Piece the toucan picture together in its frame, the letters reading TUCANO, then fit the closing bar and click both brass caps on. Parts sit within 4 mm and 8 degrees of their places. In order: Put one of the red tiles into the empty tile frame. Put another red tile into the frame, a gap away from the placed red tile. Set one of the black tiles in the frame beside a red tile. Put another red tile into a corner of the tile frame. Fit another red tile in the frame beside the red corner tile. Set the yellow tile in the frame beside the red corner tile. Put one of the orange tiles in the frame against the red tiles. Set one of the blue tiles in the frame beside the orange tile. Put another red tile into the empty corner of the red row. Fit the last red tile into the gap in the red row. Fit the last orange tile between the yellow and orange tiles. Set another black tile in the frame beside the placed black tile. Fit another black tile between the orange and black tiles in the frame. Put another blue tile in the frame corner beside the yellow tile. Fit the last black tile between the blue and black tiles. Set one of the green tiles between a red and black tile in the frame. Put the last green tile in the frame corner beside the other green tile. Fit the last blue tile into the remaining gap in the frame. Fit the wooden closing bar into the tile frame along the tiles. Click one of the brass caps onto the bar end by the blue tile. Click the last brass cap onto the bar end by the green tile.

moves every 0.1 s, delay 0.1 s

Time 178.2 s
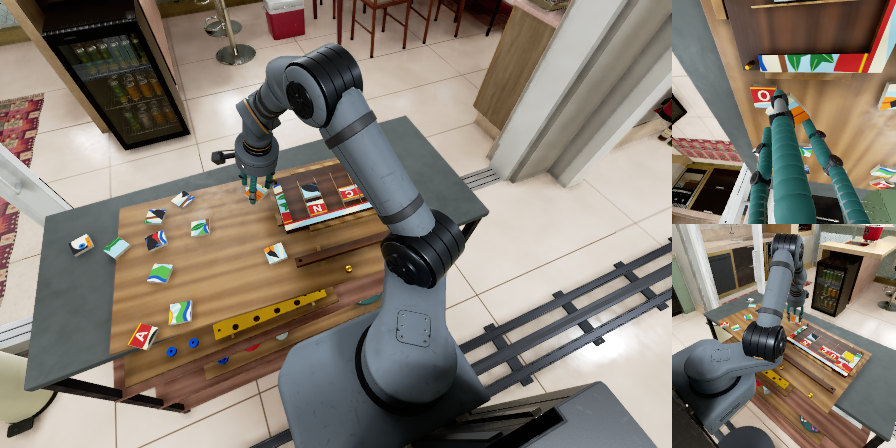C555 R447671399473595513585530457058e499565355

R549500521501479501500
R550500520501479501500
R549500520501479501500
R550500520500479501500
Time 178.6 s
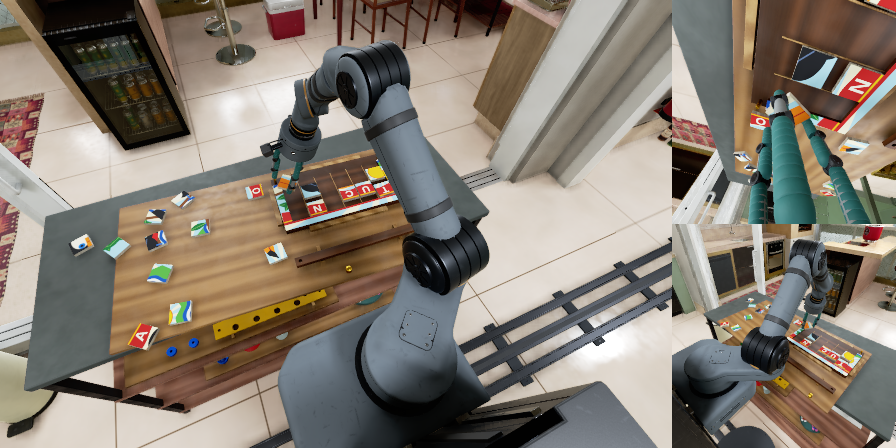C555 R468671408468595505594532485058e516568362

R550501520500479501500
R549502520500479501500
R548503519500480501500
R542505517501482501500
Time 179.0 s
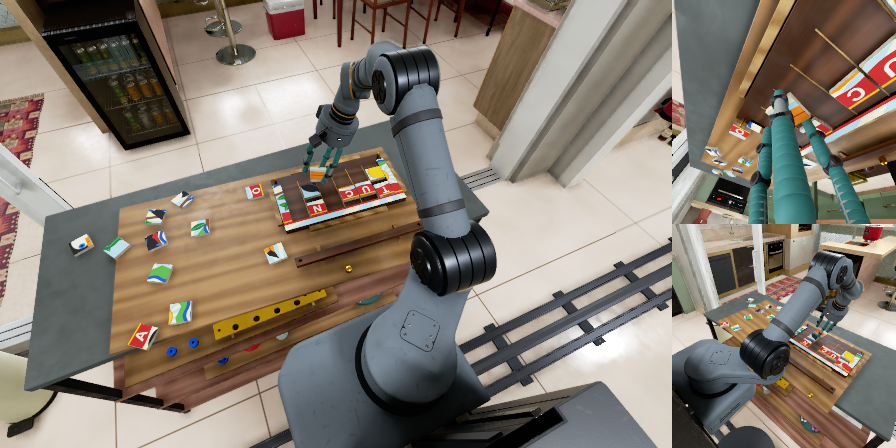C555 R490672417466594494593535515058e529574371

R535505514501485501500
R524504510500490500500
R514502506500494499500
R505501502
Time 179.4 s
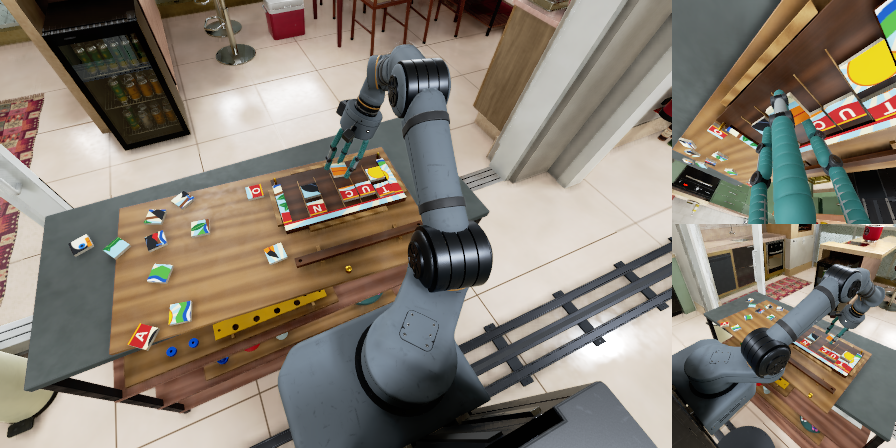C555 R501673422466593489588536530058e534581376

hold
hold
hold
hold
R499503500
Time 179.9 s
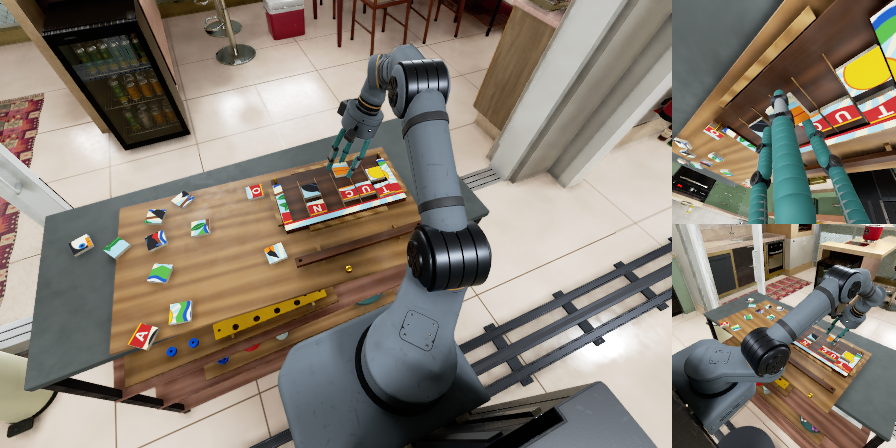C555 R502673422467594489589535530058e534580376

R499507499499500501500
R499512499
R500515500e502510502
R500513500e502510501
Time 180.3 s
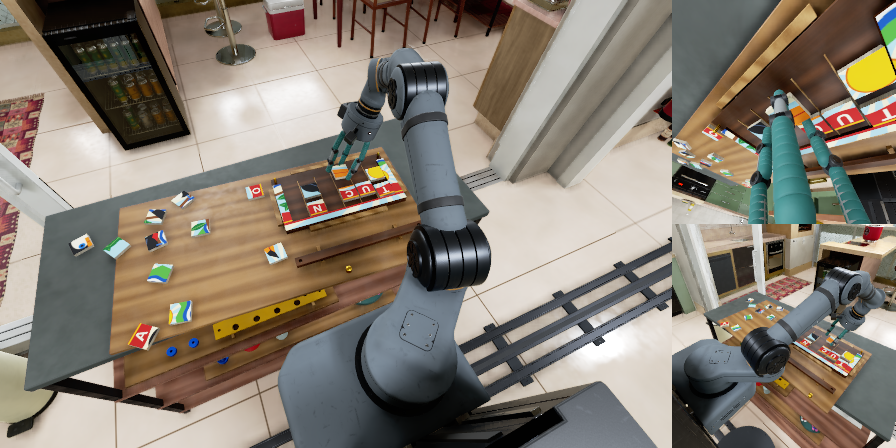C555 R501677421466593488588536530058e535584377

R500508500
R502504500
R502502500500500499500
R501501499502500495500
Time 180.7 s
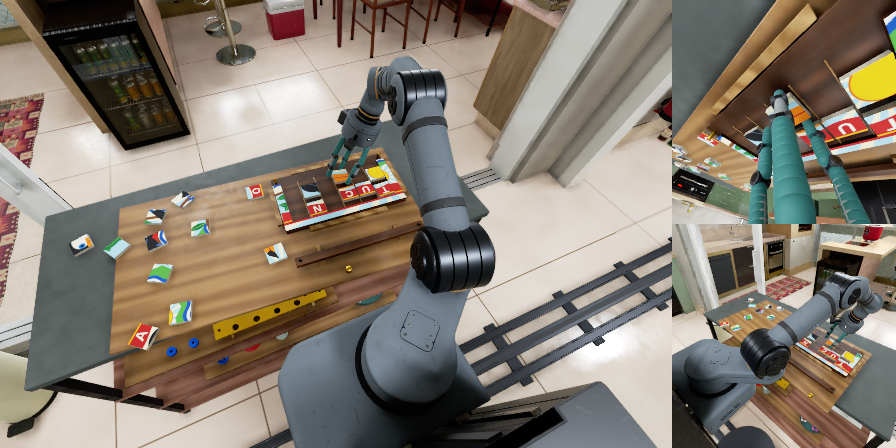C555 R502681421466593488588536530058e535586378

R499502497503500492500
R500501491502500493500
R503501488501500496500
R504500489
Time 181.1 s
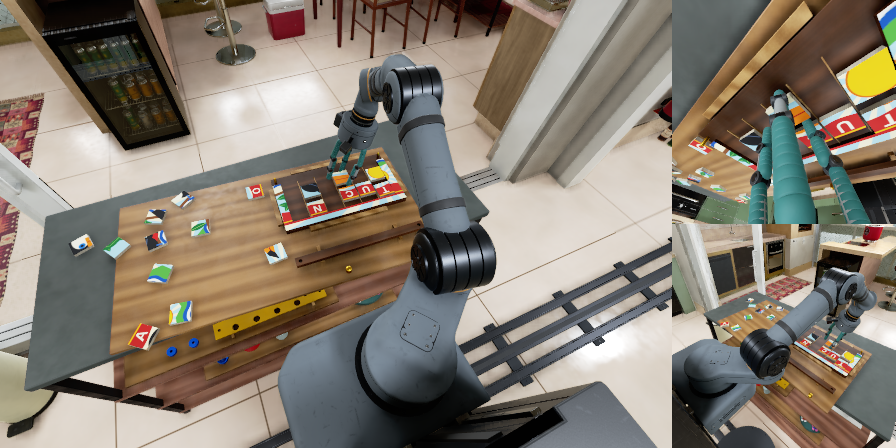C555 R502682419475596492591526531058e532581374

R503500491499500500510
R501500495499500500508
R500500498
R500500500500500500500
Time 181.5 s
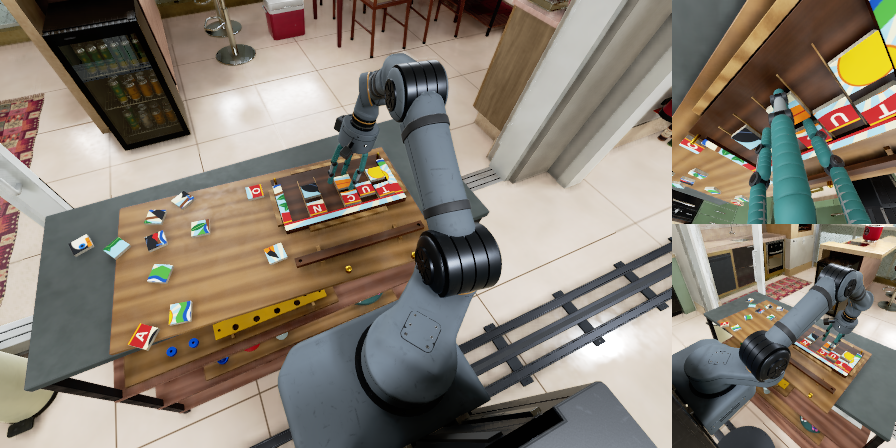C555 R503682416475597491591526531066e533579373

hold
hold
R500495501
R498490501
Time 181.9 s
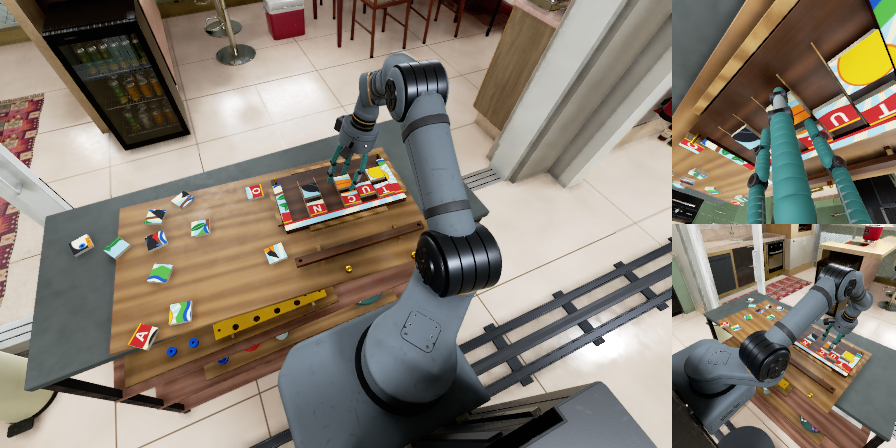C555 R503681416475597491592526531066e533579373

R494485499500502500500
R488482496500506500505
R476483492500511500500
R465486488500515500500
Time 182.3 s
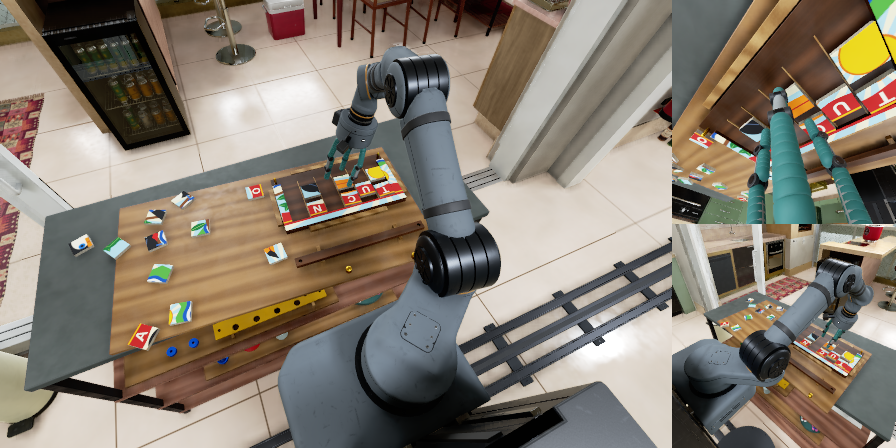C555 R499674415475597493593526525070e530573369

R455492484500519501500
R449497482499522501500
R447499482499524501500
R446499482500525501500
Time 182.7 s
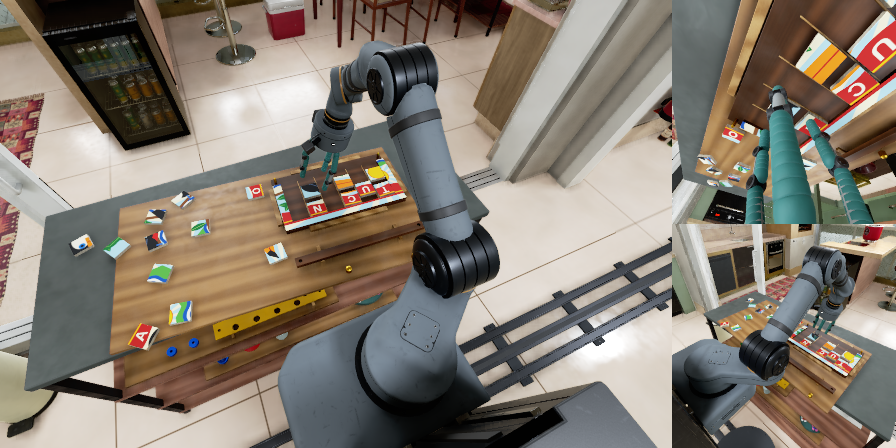C555 R479671408473596501596527495071e518567362

R447499481500525501500e468493482
R447499480500524501500e466496483
R448500481500524501500e463498485
R447500481500525501500
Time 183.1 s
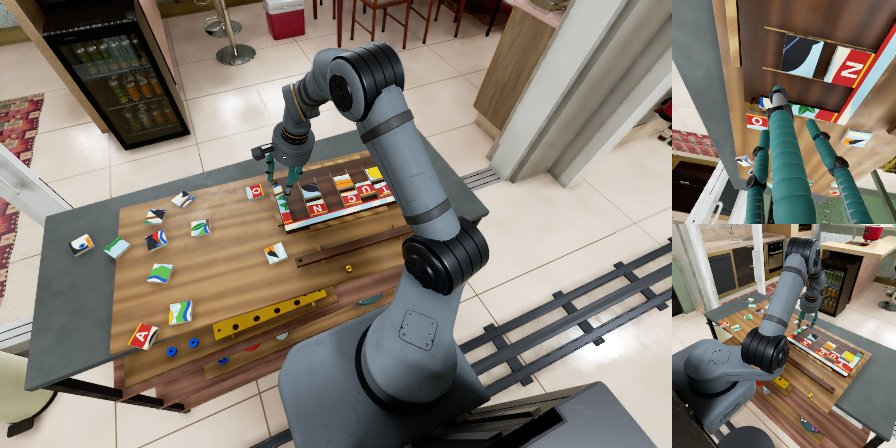C555 R455671400475596511588527460071e503565355

R447500481500525501500
R447500480500525501500
R449500480500525501500
R449500481500525500500
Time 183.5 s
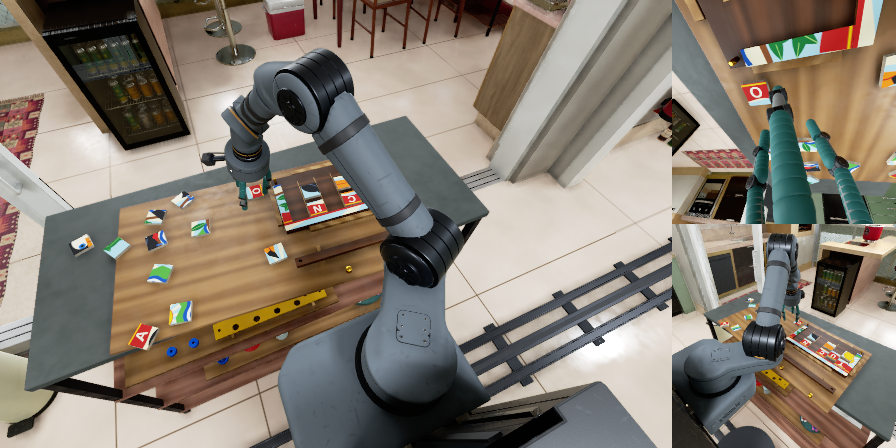C555 R432672391480596519567528431071e484566348

R449503481500525500500
R451507481501524501500
R457509482501521501500
R465509486501517501500
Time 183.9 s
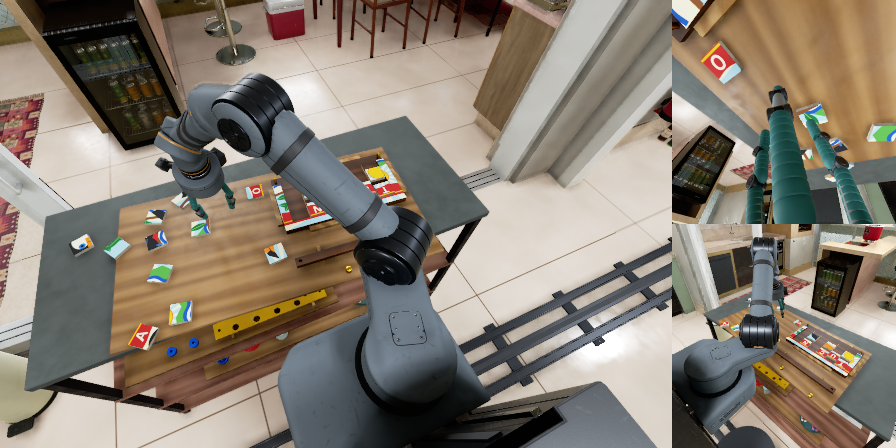C555 R410674382488596525538528412071e463573341

R476507491501512501500
R486504495500507501500
R494501498
R499500499
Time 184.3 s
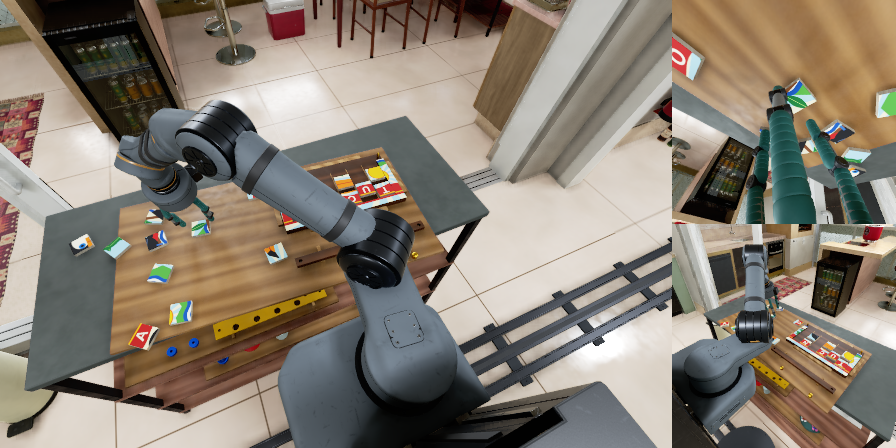C555 R401676379492596527523528407071e456578339

R501500500501500500500
hold
hold
R500507500499500499500
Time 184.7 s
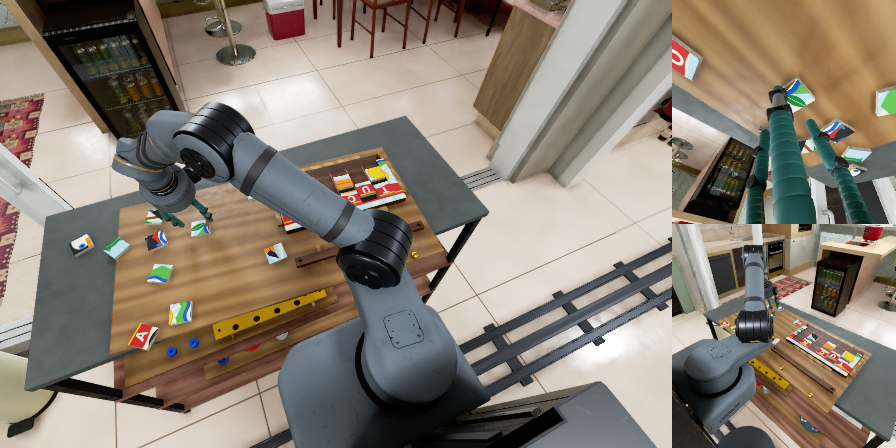C555 R401676379492596528523529407071e456578339

R500514500498500499500
R499519501498500499500
R499520501499500499485e495517504
R500513500
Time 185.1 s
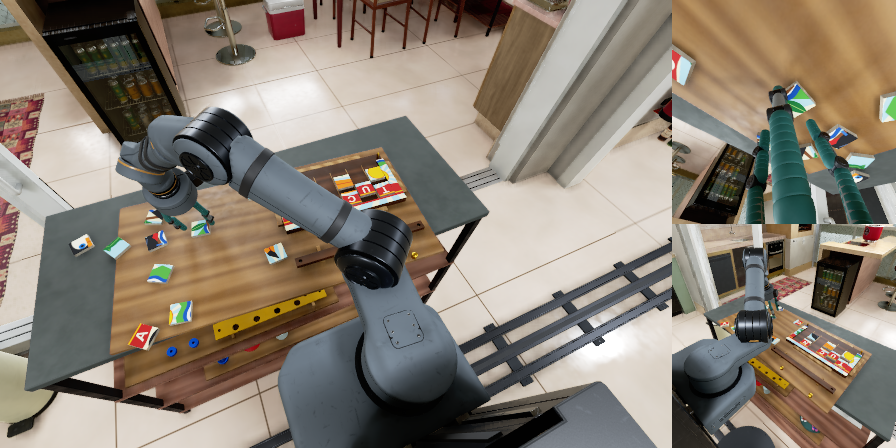C555 R401683379494597525523526406071e453583340

R501505499
hold
R500501500
hold
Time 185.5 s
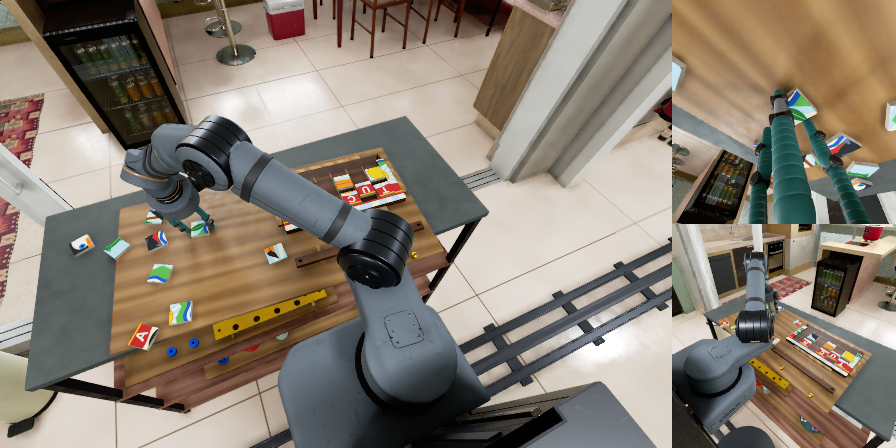C555 R401685379494596526523526406059e453584340

hold
R500497500500500500492
R501493501500499500500
R506485504500496500500
R513478508500493500500
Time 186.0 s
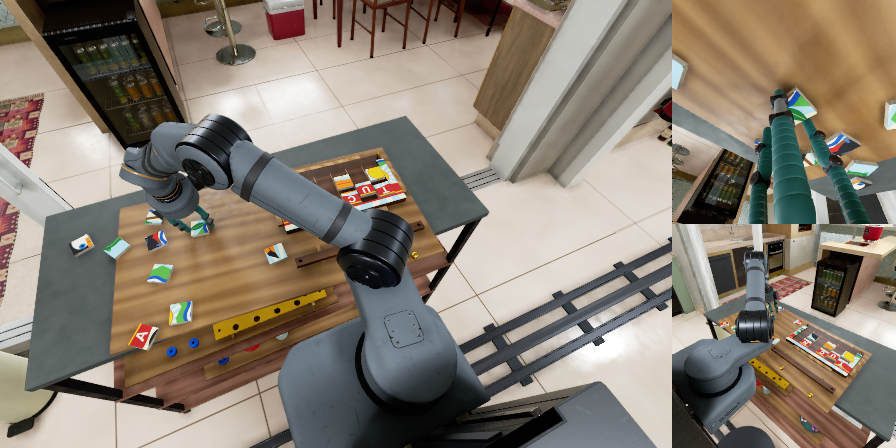C555 R402683379494596525525526407059e455582340

R524475514500488501500
R533478520501484501500
R541485524501480500500
R544492526501477500500
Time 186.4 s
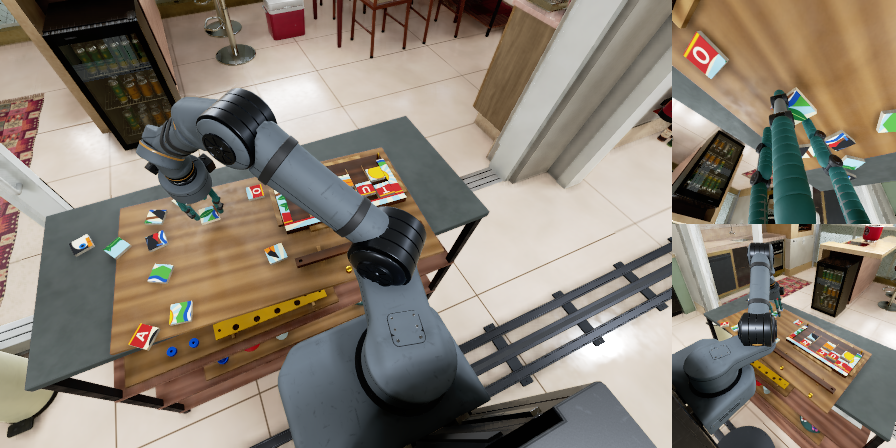C555 R413673386487596525543528414058e470571345

R546497527501476500500
R547499527500476500500
R547500528500477501500
R548500528501476501500
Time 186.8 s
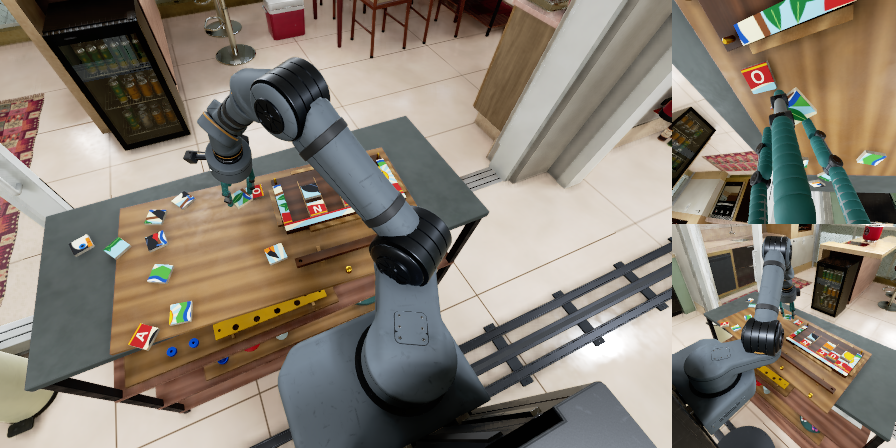C555 R433672398478596520570529435058e490567353

R548500527501475501500
R548500526501476501500
R547500527501476501500
R548500527500475500500
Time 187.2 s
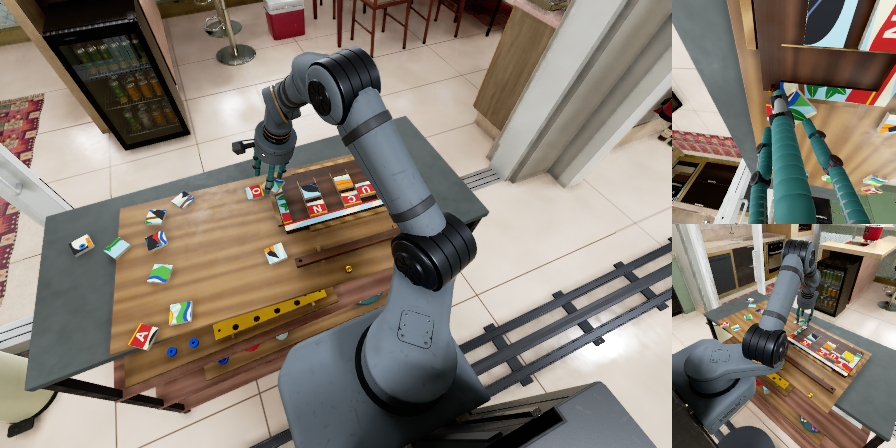C555 R454672410470595512588532465058e508570362

R548500527500475501500
R549501527501475501500
R549502526501476501500
R547503525501477501500
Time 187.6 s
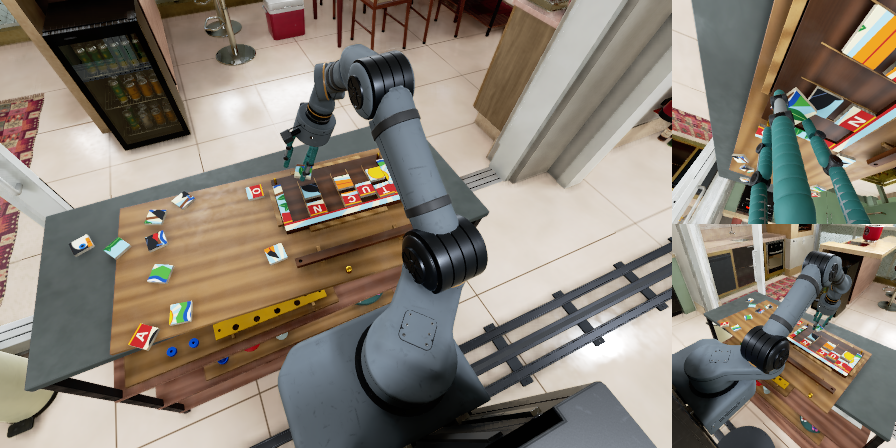C555 R476672422466594500594534500058e521578373

R540504522500479501500
R534504519500483500500
R523503513500488500500
R513502507501493500500
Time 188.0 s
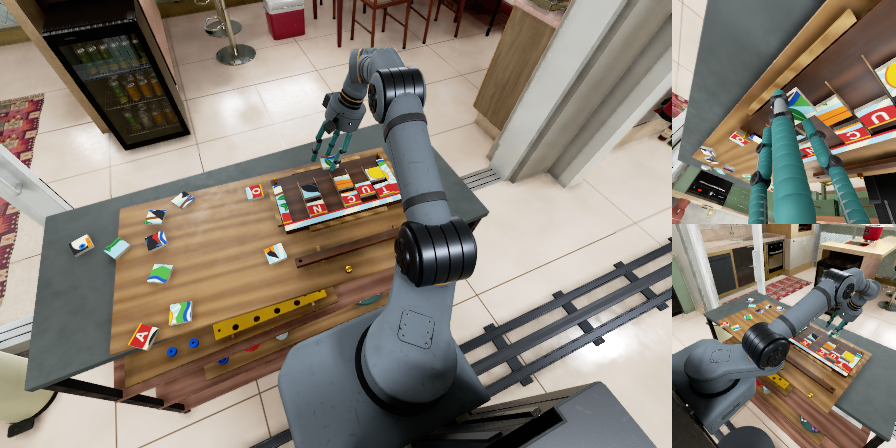C555 R493673431466593490590536526058e527590383

R505501503501497499500
hold
hold
hold
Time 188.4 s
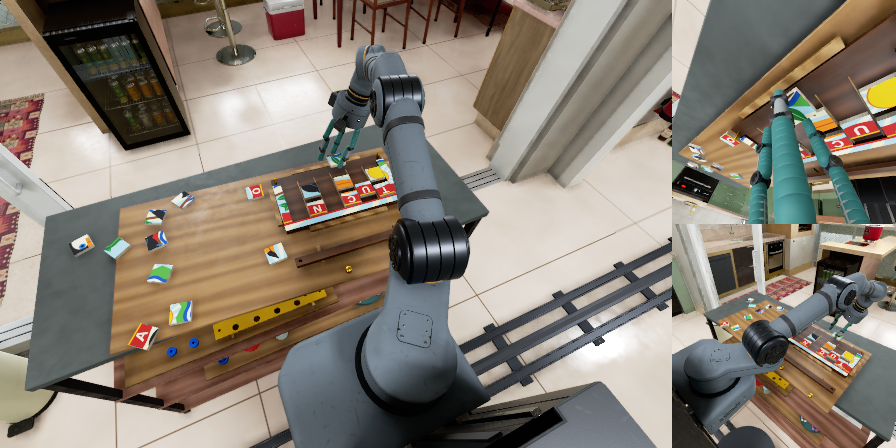C555 R495674432467594489589535530058e527591384

R500503499
R499506499499501500500
R499511499
R499515500
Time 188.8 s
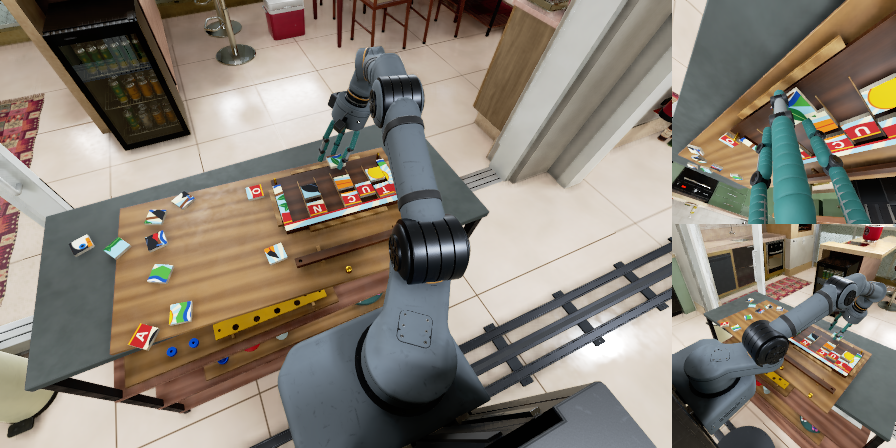C555 R495676432466593488589536529058e527593384

R500513500
R500508500
R502504500
R502502500501500499500
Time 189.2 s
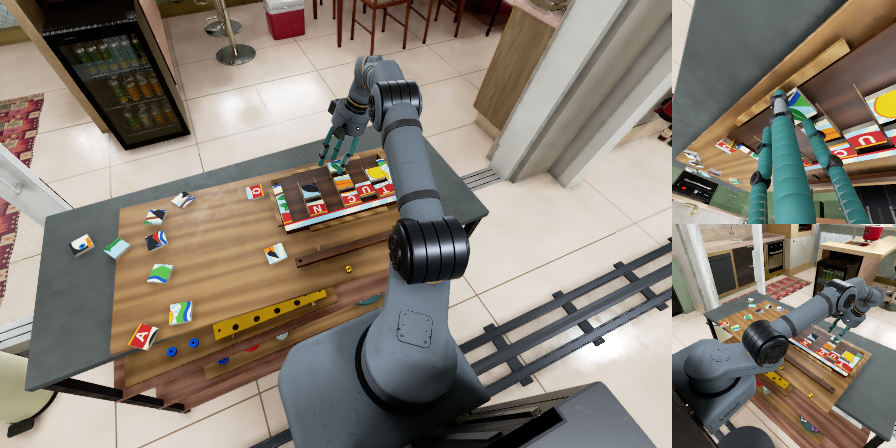C555 R495681432466593488589536529058e527595384

R501502499502500496500
R500502497503500492500e493493493
R500502493502500493500
R502501489501500496500
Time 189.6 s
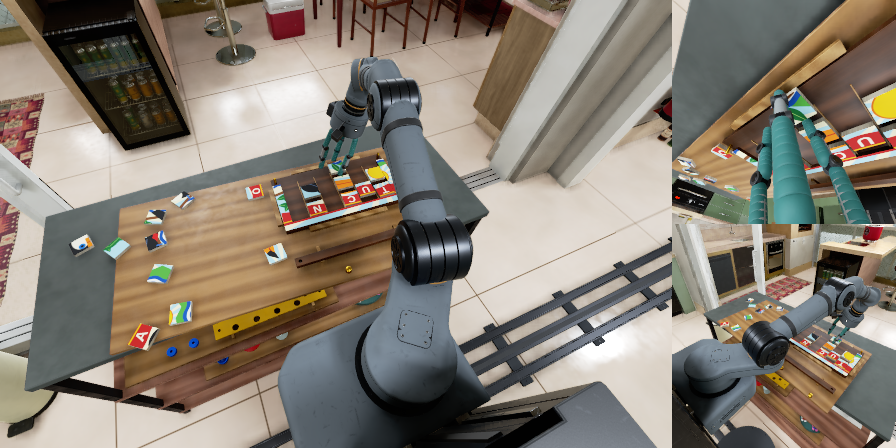C555 R495681431474596491591528530058e526592382

R504500490
R503500492500500500510
R501500496500500500508
hold
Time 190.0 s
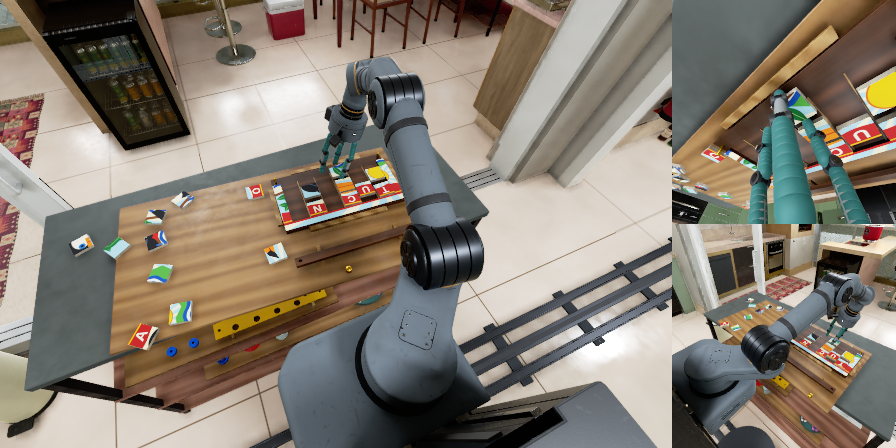C555 R496682427476597492592525530061e527588379

hold
R500500500499500500500
R500498500496500499500
R499497501492500497500
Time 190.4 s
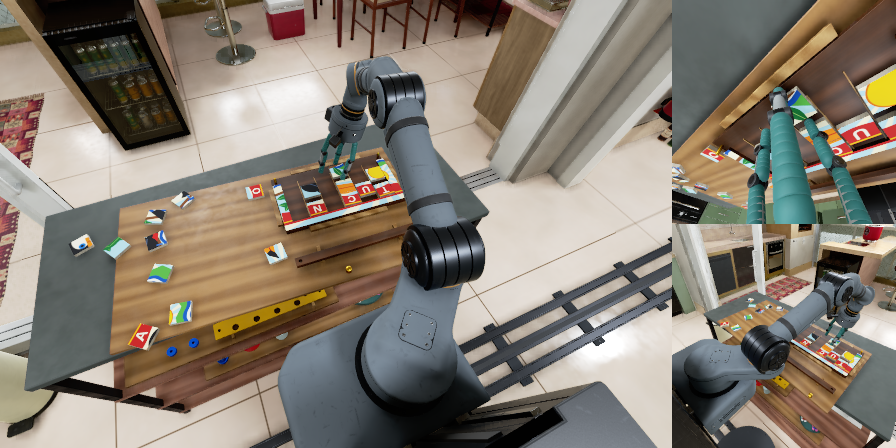C555 R496681427476597491592526530066e526589381

R499497502491500497500
R500497500492500497500
R503498493494500498500
R504499486497500499500
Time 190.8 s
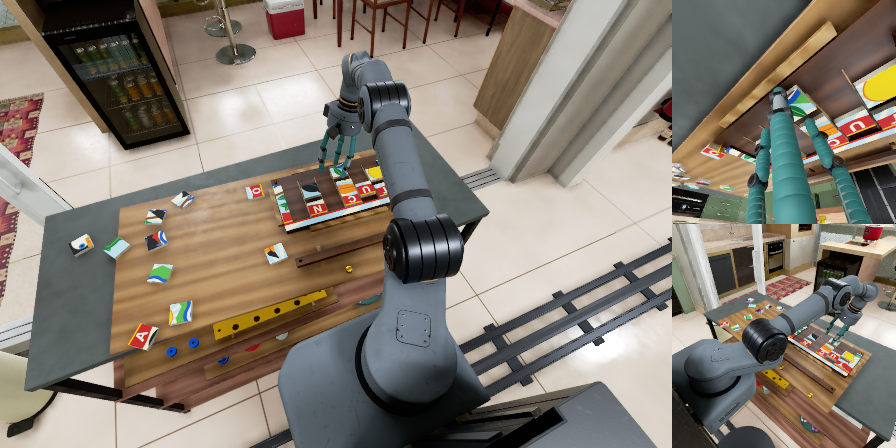C555 R497680427480596479593525527066e521597385

R505499486
R504499490
R502500495
R500501498
